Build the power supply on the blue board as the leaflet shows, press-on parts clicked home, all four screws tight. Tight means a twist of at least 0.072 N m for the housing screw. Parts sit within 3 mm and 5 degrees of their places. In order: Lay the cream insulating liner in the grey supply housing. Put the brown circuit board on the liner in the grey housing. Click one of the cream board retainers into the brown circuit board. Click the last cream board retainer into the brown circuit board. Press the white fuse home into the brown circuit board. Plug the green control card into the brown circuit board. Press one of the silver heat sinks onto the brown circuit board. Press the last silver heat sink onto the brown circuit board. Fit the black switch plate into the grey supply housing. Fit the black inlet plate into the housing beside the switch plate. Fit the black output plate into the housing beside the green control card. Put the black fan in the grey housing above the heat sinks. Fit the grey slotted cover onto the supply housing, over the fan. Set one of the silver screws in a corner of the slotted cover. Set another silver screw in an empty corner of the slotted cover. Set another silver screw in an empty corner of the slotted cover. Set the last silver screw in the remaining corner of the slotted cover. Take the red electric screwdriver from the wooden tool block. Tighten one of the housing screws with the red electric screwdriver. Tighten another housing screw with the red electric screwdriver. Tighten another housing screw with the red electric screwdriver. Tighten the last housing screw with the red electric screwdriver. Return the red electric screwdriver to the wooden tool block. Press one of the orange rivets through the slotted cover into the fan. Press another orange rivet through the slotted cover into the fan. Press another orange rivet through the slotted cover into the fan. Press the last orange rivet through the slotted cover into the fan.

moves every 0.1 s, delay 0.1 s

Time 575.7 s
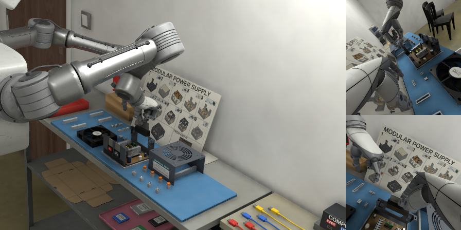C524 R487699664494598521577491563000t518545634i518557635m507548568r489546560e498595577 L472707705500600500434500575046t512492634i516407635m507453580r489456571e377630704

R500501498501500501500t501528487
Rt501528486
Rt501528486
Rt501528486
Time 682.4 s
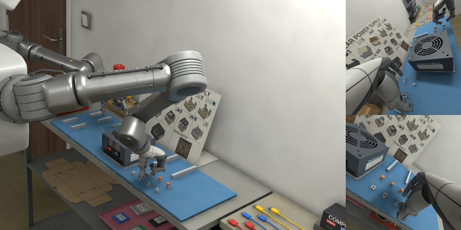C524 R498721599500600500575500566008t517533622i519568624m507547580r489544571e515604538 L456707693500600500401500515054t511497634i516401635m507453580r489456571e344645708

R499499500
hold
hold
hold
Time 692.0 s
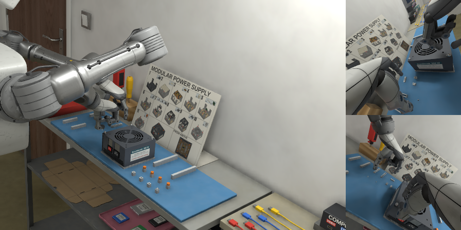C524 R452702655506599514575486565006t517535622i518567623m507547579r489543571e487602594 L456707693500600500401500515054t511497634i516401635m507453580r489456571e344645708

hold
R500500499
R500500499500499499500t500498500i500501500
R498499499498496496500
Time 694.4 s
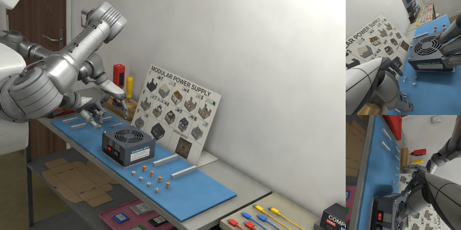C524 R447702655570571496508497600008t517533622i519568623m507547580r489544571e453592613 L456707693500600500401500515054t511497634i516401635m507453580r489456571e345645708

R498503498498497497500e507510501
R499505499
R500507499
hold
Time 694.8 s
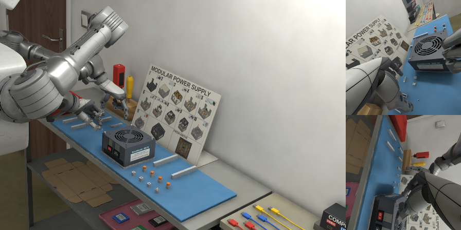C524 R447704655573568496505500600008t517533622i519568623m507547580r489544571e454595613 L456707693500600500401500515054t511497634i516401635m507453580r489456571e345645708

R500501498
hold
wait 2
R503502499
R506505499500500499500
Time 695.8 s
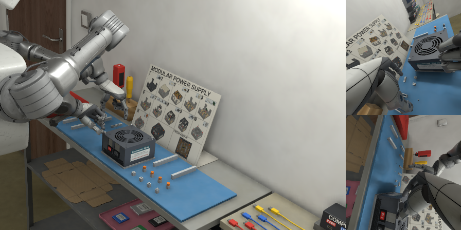C524 R450707655573568496505500600008t517533622i519568623m507547580r489544571e455598614 L456707693500600500401500515054t511497634i516401635m507453580r489456571e345645708

hold
hold
hold
R500499499t501504500i500497500
Rt501505500i500495500
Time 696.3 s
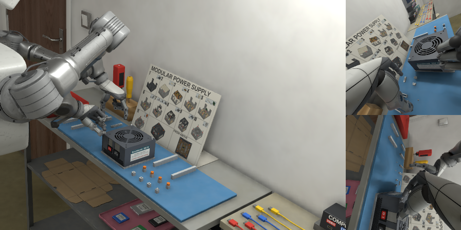C524 R451708655573568496505500600008t517533622i519568623m507547580r489544571e456599614 L456707693500600500401500515054t511497634i516401635m507453580r489456571e345645708

Rt501505500
Rt501505500i501495500
Rt501505500i501495500
Rt501505500i501495500
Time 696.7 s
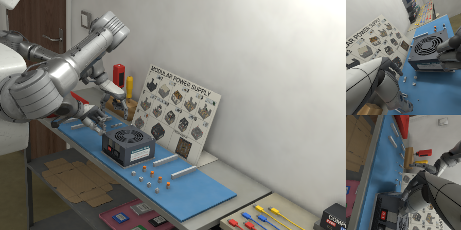C524 R451708655573568496505500600000t518539623i519563624m507547580r489544571e456599614 L456707693500600500401500515054t511497634i516401635m507453580r489456571e345645708

Rt500502499i500499499
Rt500503498i500497497m500500499r500500499
Rt500504498i500496497m500500497r500500497
Rt500504499m500500496
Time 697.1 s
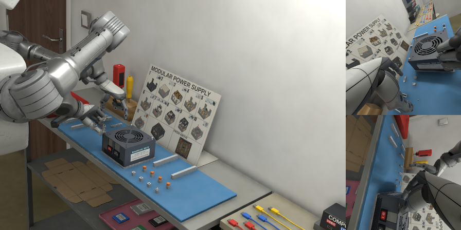C524 R451708655573568496505500600000t518541622i519560622m507547579r489544571e456599614 L456707693500600500401500515054t511497634i516401635m507453580r489456571e345645708

Rt500504499i500497500r500500497
Rm500500497r500500497
Rt500505498i501496499m500500497r500500497
Rt500506498i501495498m500500497r500501497
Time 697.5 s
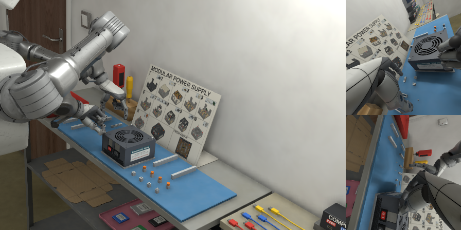C524 R451708655573568496505500600000t518542622i519560623m507547575r489544567e456599614 L456707693500600500401500515054t511497634i516401635m507453580r489456571e345645708

Rt500506498m500500497
Rt501507497i501494497m500500497r500501498
R500499498t500508497i501493497m500501497r500501498
R500497498
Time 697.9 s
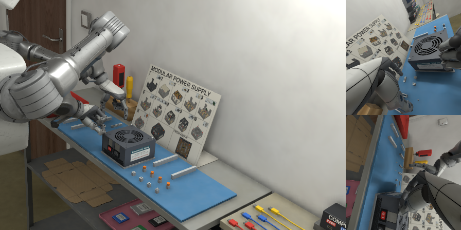C524 R451708655573568496505500600000t518542622i519560623m507547571r489545564e456599614 L456707693500600500401500515054t511497634i516401635m507453580r489456571e345645708

R500495499t500509497m500501498r500501498
R501495499500500501500
R501496498501501502500t500508497i501492496m500501498r500501498
R500497498502502502500
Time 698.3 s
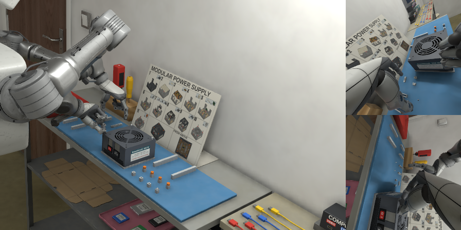C524 R451707655573569496505500600000t518543622i519560624m507548569r489546561e456598613 L456707693500600500401500515054t511497634i516401635m507453580r489456571e345645708

R500497499502503503500t500508497
R501497499503504504500t500505498i501494497
R501497499504505506500t500503499i501496498m500500501
R501497498504506507500t500503498m500499502r500499501
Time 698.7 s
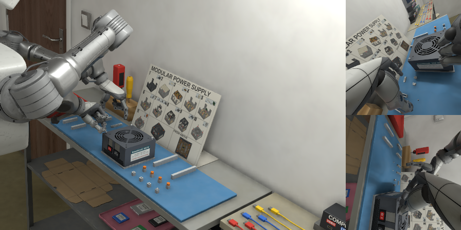C524 R451706655569572496510496599000t518543622i519560624m507549568r489547560e458597612 L456707693500600500401500515054t511497634i516401635m507453580r489456571e345645708

R502497498505507508500t500503498m500499503r500499502
R502497498506508509500t500503499
R502497498507510511500
R502497498507511512500
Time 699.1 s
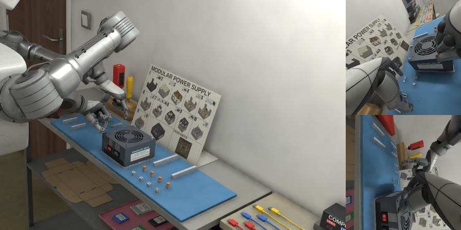C524 R451705655559580495521490597000t518542622i519560624m507548570r489546562e464598610 L456707693500600500401500515054t511497634i516401635m507453580r489456571e344645708

R502497498508511512500
R502497498508510512500
R502497498507510511500
R502497498506509510500
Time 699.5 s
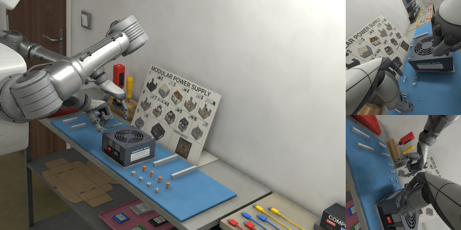C524 R451705655544590497538485591000t518542622i519560624m507548571r489546562e471599606 L456707693500600500401500515054t511497634i516401635m507453580r489456571e344645708

R502498498506508510500
R502498498506508509500
R502498497506508509500
R501498498506508509500
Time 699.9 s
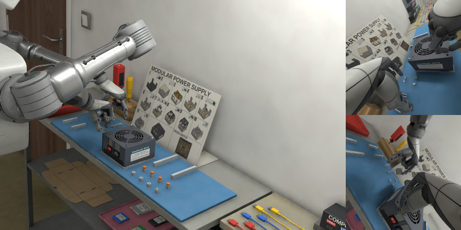C524 R452704655531595500552483584000t518542622i519560624m507548571r489546562e478601602 L456707693500600500401500515054t511497634i516401635m507453580r489456571e344645708

R501498498506509510500t499504498m500500501r500500501
R502498497507510511500t499504498
R502498497507510511500t499504499
R502499497507509510500t499504499
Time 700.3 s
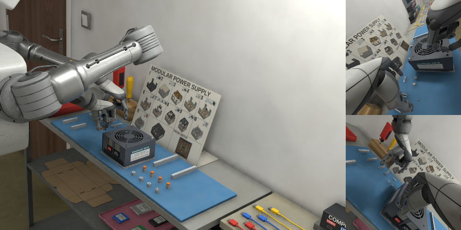C524 R452704654517598507565484574000t518542622i519560624m507548571r489546563e483603598 L456707693500600500401500515054t511497634i516401635m507453580r489456571e344645708

R502499498506507509500t499504499
R501499498504506507500t499504498
R500500498503504504500t499504498
R500502498502502502500t499504498
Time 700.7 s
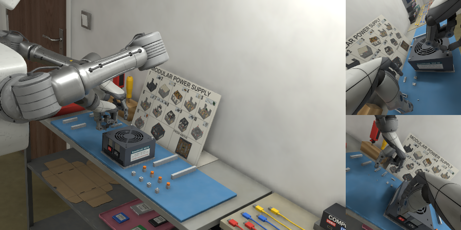C524 R452704654507599513574486566000t518542622i519560624m507548571r489546563e489606594 L456707693500600500401500515054t511497634i516401635m507453580r489456571e344645708

Rt499504498
Rt499504499
Rt499504499
Rt499504499
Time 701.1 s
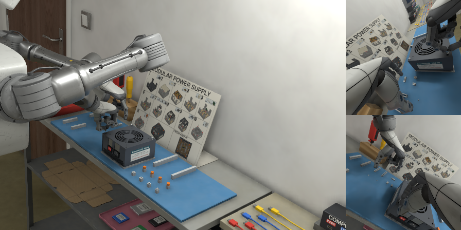C524 R452705654506599514574486565000t518542622i519560624m507548571r489546563e489607593 L456707693500600500401500515054t511497634i516401635m507453580r489456571e344645708

Rt499504498
Rt499504498
Rt499504498
R500500498t499504498
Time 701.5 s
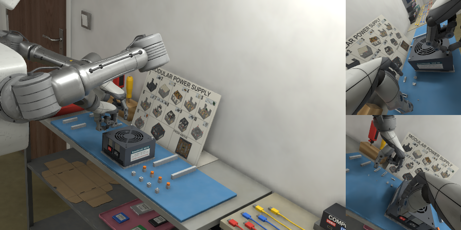C524 R452704654506599514574486565000t518542622i519560624m507548571r489546563e489607593 L456707693500600500401500515054t511497634i516401635m507453580r489456571e344645708

R500502498t499504498
R501503498t499504499
R501503498t499504499
R500502499t499504499
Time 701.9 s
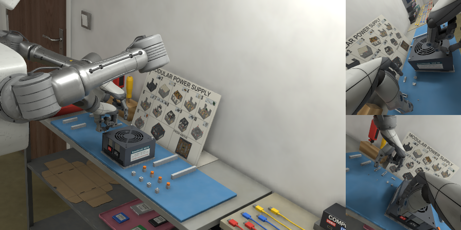C524 R452706654506599514574486565000t518542622i519560624m507548571r489546563e489608593 L456707693500600500401500515054t511497634i516401635m507453580r489456571e344645708

Rt499504498
Rt499504498
R500499498t499504498
Rt499504498
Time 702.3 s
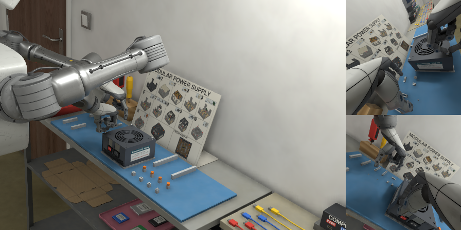C524 R452706654506599514574486565000t518542622i519560624m507548571r489546563e489609594 L456707693500600500401500515054t511497634i516401635m507453580r489456571e344645708

Rt499504499
Rt499504499
Rt499504499
R500501499t499504498
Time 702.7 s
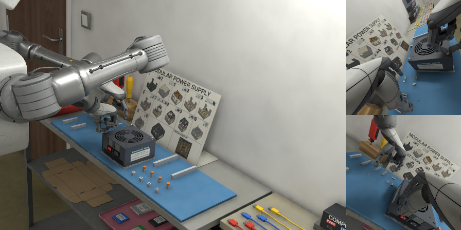C524 R452706654506599514574486565000t518542622i519560624m507548571r489546563e489609594 L456707693500600500401500515054t511497634i516401635m507453580r489456571e344645708

R500502499t499504498
R500502498t499504498
R501502498t499504498
Rt499504498
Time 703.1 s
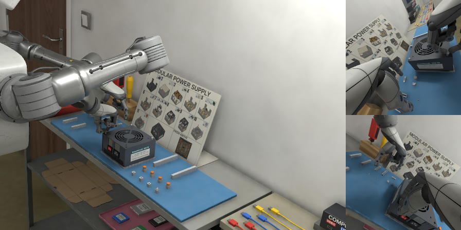C524 R452707654506599514574486565000t518542622i519560624m507548571r489546563e489609594 L456707693500600500401500515054t511497634i516401635m507453580r489456571e344645708

R500501499t499504499
R500500499i500497499
Rt500503499i500496498m500500499r500500499
Rt500504498i501495498m500500498r500500498
Rm500501497r500501498
Rt500503499i501497499m500500499r500500499
Rt499498500i499502500m500499503r500499504
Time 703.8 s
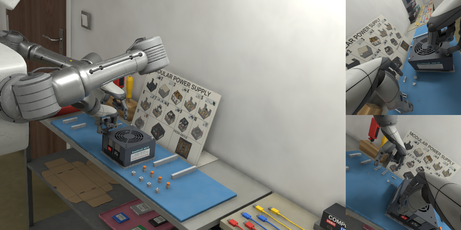C524 R453708654506599514574486565000t519545621i520557622m507548569r489546561e489610594 L456707693500600500401500515054t511497634i516401635m507453580r489456571e344645708

Rt498492501i498508501m500500506r500497507
Rt498490501i498510501m500499506r500497508
Rr500499506
Rm500500502
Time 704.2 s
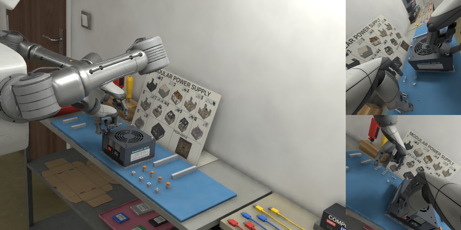C524 R453708654506599514574486565003t517537622i518565623m507547575r489543569e489610594 L456707693500600500401500515054t511497634i516401635m507453580r489456571e344645708

Rm500500502
Rm500500502
R500496498m499500502
R500491498m499500502
R500485499m500500502
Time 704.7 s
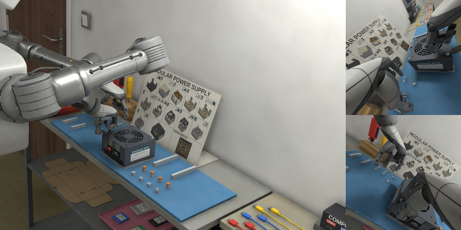C524 R453707654506599514574486565007t517534622i518567624m507547577r489543571e489610594 L456707693500600500401500515054t511497634i516401635m507453580r489456571e344645708

R500480499m500500502
R499482498i500499500
R499491498
R500497499
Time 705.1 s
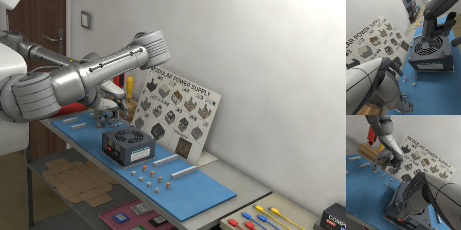C524 R452701654506599514574486565007t517534622i518568624m507547579r489543571e490605592 L456707693500600500401500515054t511497634i516401635m507453580r489456571e344645708

hold
hold
R514503483499500501500t500499500i500501500
R528506467498500501500
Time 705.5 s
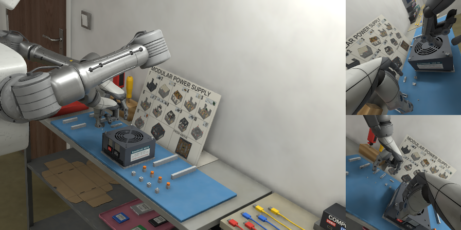C524 R453700654506599514574486565006t517534622i518567624m507547580r489543571e490604592 L456707693500600500401500515054t511497634i516401635m507453580r489456571e344645708

R536508459498500501500
R536508458497500501500
R535509460497500501500
R534508461497501501500
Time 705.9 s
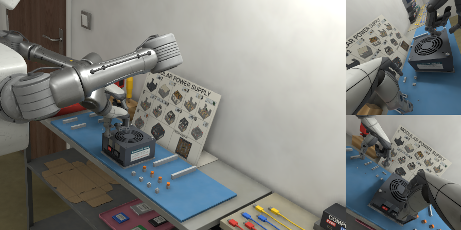C524 R465704639505599511574489566008t517534622i518568624m507547580r489543571e500603578 L456707693500600500401500515054t511497634i516401635m507453580r489456571e344645708

R534508460497501501500
R534508460497500501500
R535508460497500501500
R535508460497500501500
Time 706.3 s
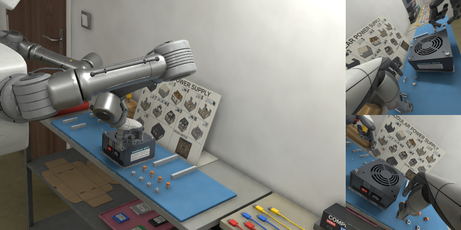C524 R479707622503600507575493566008t517534622i518568624m507547580r489543571e509602560 L456707693500600500401500515054t511497634i516401635m507453580r489456571e344645708

R535508460497501501500e511495455
R534508460e508494456
R534508461498500501500
R533509462497500501500
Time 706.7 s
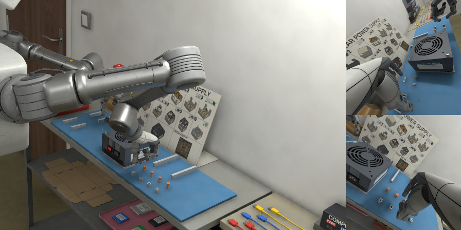C524 R493711605501600504575496566008t517534622i518568624m507547580r489543571e514600540 L456707693500600500401500515054t511497634i516401635m507453580r489456571e344645708

R527511468
R520514476498500500500e503509475
R511519486e505519484
R504522495e505524497
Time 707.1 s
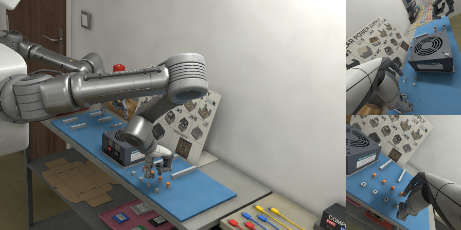C524 R504716592500600501575500566008t517534622i518568624m507547580r489543571e515601524 L456707693500600500401500515054t511497634i516401635m507453580r489456571e344645708

R500515499500501500500
hold
hold
hold
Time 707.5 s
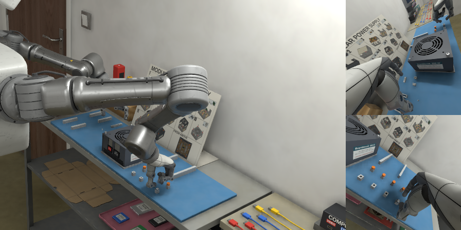C524 R505722590500600500575500566008t517534622i518568624m507547580r489543571e516607522 L456707693500600500401500515054t511497634i516401635m507453580r489456571e344645708

R499500499
hold
hold
R499504501
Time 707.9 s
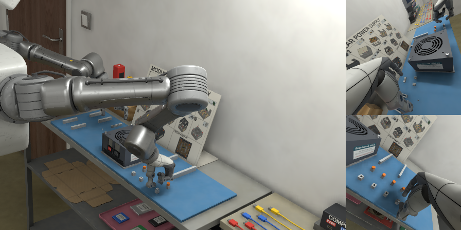C524 R505722590500600500576500566008t517534622i518568624m507547580r489543571e516608522 L456707693500600500401500515054t511497634i516401635m507453580r489456571e344645708

R499510501500499500500
R499512501
R499510500
R499506499
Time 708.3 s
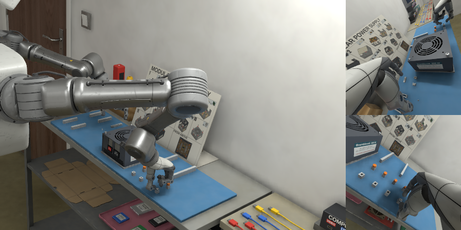C524 R505726591500600500575500566008t517534622i518568624m507547580r489543571e516610524 L456707693500600500401500515054t511497634i516401635m507453580r489456571e344645708

hold
hold
hold
hold
R500499500
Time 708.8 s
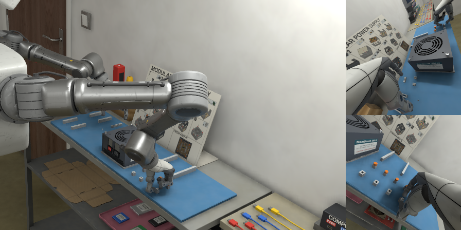C524 R505728591500600500575500566008t517534622i518568624m507547580r489543571e517612524 L456707693500600500401500515054t511497634i516401635m507453580r489456571e344645708

hold
R499499500
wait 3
Rt500503500i500496500
Rt501505500i501495500
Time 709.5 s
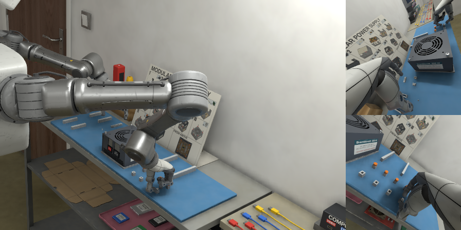C524 R505728591500600500575500566008t517534622i518568624m507547580r489543571e517612524 L456707693500600500401500515054t511497634i516401635m507453580r489456571e344645708

Ri501495500
Rt501505500i501495500
Rt501505500i500495500
Rt501505500i500495500
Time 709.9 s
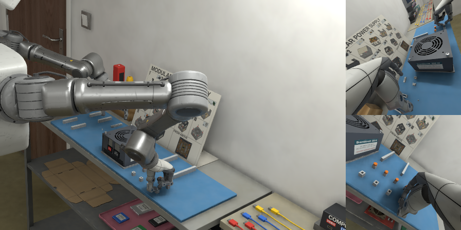C524 R505728591500600500575500566000t518539622i519563624m507547580r489543571e517612524 L456707693500600500401500515054t511497634i516401635m507453580r489456571e344645708

Rt500501500i500498499
Rt500504498i501495497m500500499r500500499
Rt500505497i501494496m500500497r500500497
Rt501506498i501494497m500500496
Rr500500497
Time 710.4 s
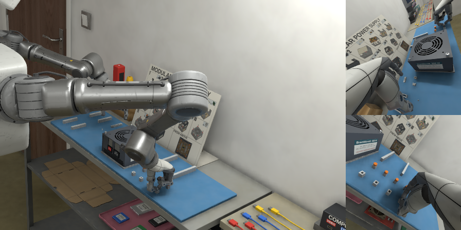C524 R505728591500600500575500566000t518540622i519561624m507547579r489543570e517612524 L456707693500600500401500515054t511497634i516401635m507453580r489456571e344645708

Rt501508497i501493497m500500497r500500497
Rt501508497i501492497m500500497r500500497
Rt501509497i502491496m500500497r500500497
R499497499t501510496m500500497r500501497
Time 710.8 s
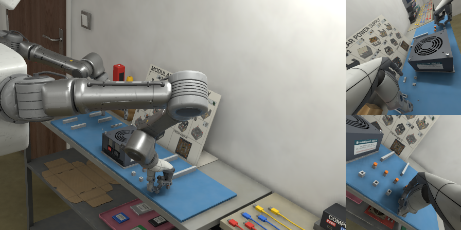C524 R505727591500600500575500566000t518540623i519561624m507547574r489543566e517612524 L456707693500600500401500515054t511497634i516401635m507453580r489456571e344645708

R499493499
R499487500t501509496i501490495m500500497r500501498
R499480499t500508497m500500497r500501498
R494476505501500500500
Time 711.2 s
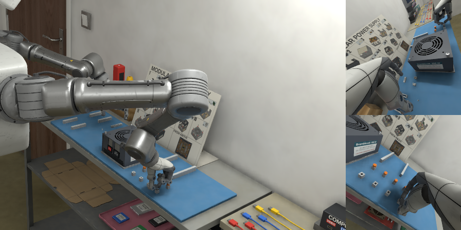C524 R505725591500600500575500566000t518543622i520560624m507547571r489545563e516610523 L456707693500600500401500515054t511497634i516401635m507453580r489456571e344645708

R485474515502500499500t500508497m500501498r500501498
R476475526503500499500e497490527
R469477534503500498500
R465480538504500498500
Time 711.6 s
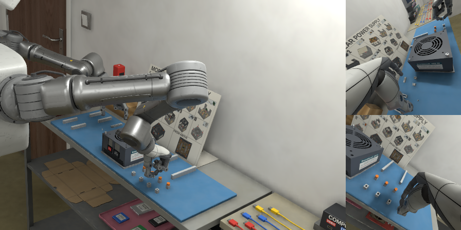C524 R500715597501600503575497566000t518543622i519560624m507548568r489546560e515604527 L456707693500600500401500515054t511497634i516401635m507453580r489456571e344645708

R464481539504500498500
R464480538504500498500t500508497m500501500r500501500e492498546
R465479538504500498500t500508497e488497547
R466482536504500499500t500508497e486498545
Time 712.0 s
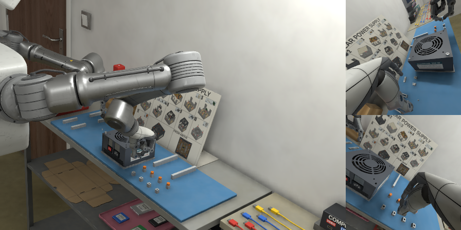C524 R487707614504600508575492566000t518543622i519560624m507548568r489546560e514604545 L456707693500600500401500515054t511497634i516401635m507453580r489456571e344645708

R469486533504500499500t500508497e486500540
R478496524504500499500t500508497
R488512511t500508497
R496516503t500508497
